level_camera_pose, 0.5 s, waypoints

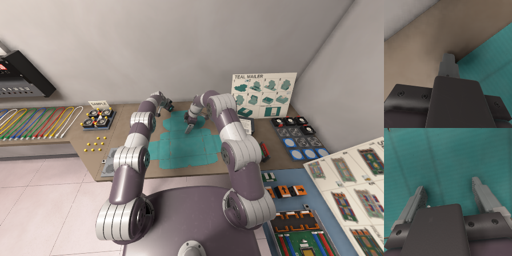R -35 676 542, -34 94 -3, -9 0 100, 87. L -157 677 709, 21 86 46, 77 15 -62, 0. Base. Head -5 52. Camera 1545, 0 79 62, 100 0 0
R491669386466594497491500600087 L461669427521586546577515438000 B500500500 E500500

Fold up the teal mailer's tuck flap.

R491672385466594496491501600087 L462667425520586547578515439000
